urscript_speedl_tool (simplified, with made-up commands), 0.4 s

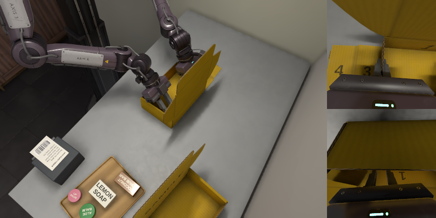R 29 789 455, 50 74 -45, 59 9 80, 27. L 151 815 606, 39 86 -32, -63 0 -77, 2. Base. Camera 834, 1 87 50, 100 -1 0

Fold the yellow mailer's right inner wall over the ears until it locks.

right: speedl(in_tool([0.009, -0.045, 0.006, 0.20, -0.17, -0.09]), a=5)
right: rq_move(191)
left: speedl(in_tool([0.000, 0.000, 0.000, 0.00, 0.00, 0.00]), a=5)
left: rq_move(255)
set_base([0.000, 0.000, 0.000])
